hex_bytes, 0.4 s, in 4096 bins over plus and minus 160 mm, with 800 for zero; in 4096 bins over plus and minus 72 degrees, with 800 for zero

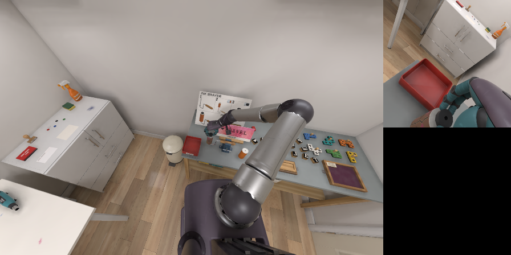R 141 803 515, 1 100 1, -99 1 10, 23, tips 15 27 124, 24 64 125, 6 65 125, -10 43 56, -22 41 51. Camera 962, 0 81 58, 100 0 0

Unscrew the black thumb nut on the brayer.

80B7FD7F88027FF2F0EAD800800800800800800800800800800800800800800800
